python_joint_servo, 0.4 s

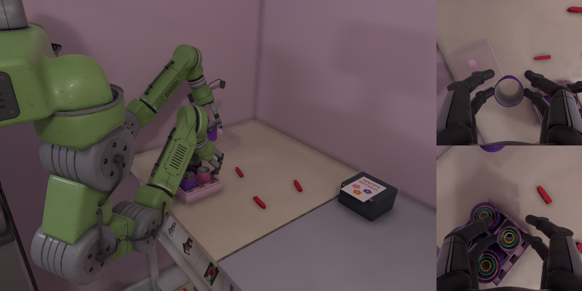R joints -30 -25 76 73 44 -115 119, 485 67 73, 38 34 -86, 66 -75 0, 56, tips 18 -36 146, 18 36 146, -18 31 146, -18 -31 145. L joints 5 7 75 46 68 -144 122, 610 198 149, 31 -15 -94, -43 -90 0, 50, tips 18 33 147, 18 -33 147, -18 -33 147, -18 33 146. Torso joints 571. Base. Camera -31 -724 654, 51 72 -47, 81 -58 1
right.servo_j([-0.527, -0.434, 1.330, 1.274, 0.773, -2.015, 2.078])
right.gripper.move(0.056)
right.move_thumb(0.018, -0.036, 0.146)
right.move_index(0.018, 0.036, 0.146)
right.move_middle(-0.018, 0.031, 0.146)
right.move_ring(-0.018, -0.031, 0.145)
left.servo_j([0.081, 0.120, 1.317, 0.810, 1.181, -2.517, 2.134])
left.gripper.move(0.050)
left.move_thumb(0.018, 0.033, 0.147)
left.move_index(0.018, -0.033, 0.147)
left.move_middle(-0.018, -0.033, 0.147)
left.move_ring(-0.018, 0.033, 0.146)
torso.move(0.571)
base.move(0.000, 0.000, 0.000)

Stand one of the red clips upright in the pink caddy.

right.servo_j([-0.520, -0.430, 1.361, 1.268, 0.793, -2.045, 2.081])
right.gripper.move(0.058)
right.move_thumb(0.018, -0.037, 0.146)
right.move_index(0.018, 0.037, 0.146)
right.move_middle(-0.018, 0.037, 0.147)
right.move_ring(-0.018, -0.037, 0.146)
left.servo_j([0.072, 0.100, 1.336, 0.814, 1.188, -2.525, 2.140])
left.move_middle(-0.018, -0.029, 0.147)
left.move_ring(-0.018, 0.029, 0.146)
